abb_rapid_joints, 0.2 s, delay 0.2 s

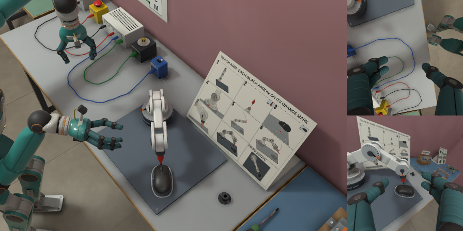R joints 36 -8 -18 123 149 69 -95, 566 -67 209, 97 2 -25, 11 -92 37, 70, tips 0 -44 145, 12 43 147, -12 43 147. L joints 88 82 -48 124 -74 100 -92, 385 250 233, -2 0 -100, -92 -38 2, 72, tips 0 45 145, 12 -44 147, -12 -44 146. Torso joints 441. Base. Camera 765 -681 1123, -2 61 -79, 100 4 0
T_ROB_R: MoveAbsJ [35.6,-7.5,-18.1,123.1,149.4,69.1,-95.1], vmax, fine, tool0;
T_ROB_R: g_MoveTo 69.7;
T_ROB_R: Set_thumb [0.0,-43.7,145.2];
T_ROB_R: Set_index [11.5,43.3,146.5];
T_ROB_R: Set_middle [-11.5,43.0,146.7];
T_ROB_L: MoveAbsJ [87.8,82.1,-47.7,124.1,-74.3,100.4,-92.2], vmax, fine, tool0;
T_ROB_L: g_MoveTo 71.9;
T_ROB_L: Set_thumb [0.0,45.2,145.5];
T_ROB_L: Set_index [11.5,-43.9,146.7];
T_ROB_L: Set_middle [-11.5,-43.7,146.4];
Set_torso [441.4];
Set_base [0.0,0.0,0.0];

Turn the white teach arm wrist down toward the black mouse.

Stop;
